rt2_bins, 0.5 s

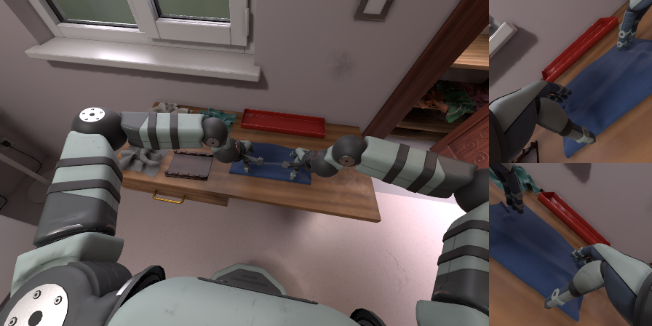R 521 -90 853, 0 21 -98, 100 0 0, 81, tips 12 -9 104, 18 89 104, 3 88 105, -11 88 102. L 521 66 854, 1 -21 -98, -100 -1 -1, 80, tips 12 7 104, 18 -85 105, 3 -86 105, -11 -86 102. Base. Head 10 55. Camera 126 13 1408, 56 10 -82, 17 -98 0

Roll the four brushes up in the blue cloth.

0 129 128 111 128 121 128 0 128 128 128 128 128 128 128 128 128 128 129 128 125 128 110 128 121 128 14 128 130 128 128 128 127 128 129 128 128 128 128 128 128 128 128 128
